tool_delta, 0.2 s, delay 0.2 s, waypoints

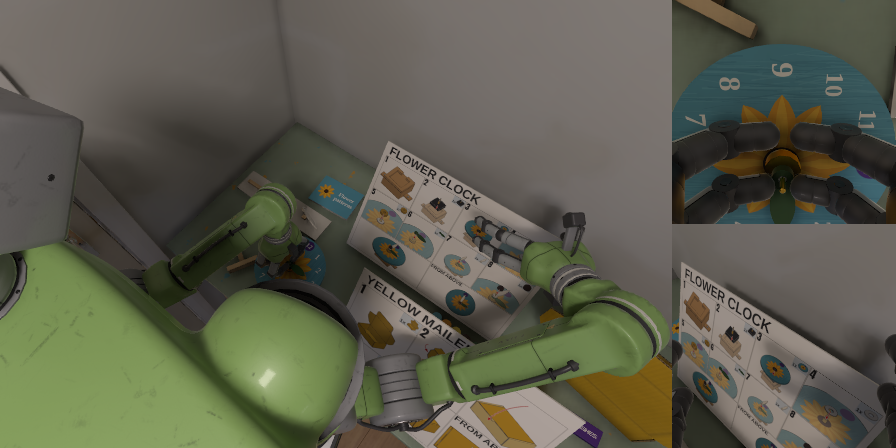R 299 631 330, -3 57 82, 100 0 4, 126, tips 18 -74 147, 18 74 147, -18 74 147, -18 -74 147. L -142 917 409, -3 100 4, 66 -1 75, 5, tips 18 11 131, 18 -10 130, -18 -13 131, -18 12 131. Base. Camera 991, -2 88 48, 100 2 0

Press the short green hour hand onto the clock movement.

R500500499i500500500m500500500 L499498504500500499499t500499500i500500500m500519490r500483489 B500500500
